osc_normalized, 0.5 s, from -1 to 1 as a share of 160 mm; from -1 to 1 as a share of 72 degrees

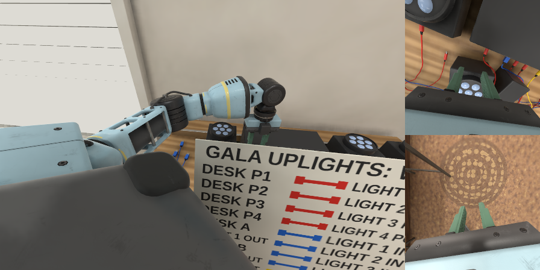R 328 -614 197, 29 -15 -95, -47 -88 0, 30. L 586 294 158, -3 -5 -100, 79 -61 0, 40. Base. Head 52 40. Camera 149 67 579, 47 60 -64, 79 -62 0

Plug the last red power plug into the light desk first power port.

[0.000, 0.000, 0.000, 0.000, 0.000, 0.000, 0.46, -0.016, -0.013, -0.299, 0.000, 0.000, 0.000, 0.27, 0.000, 0.000, 0.000, 0.000, 0.000]
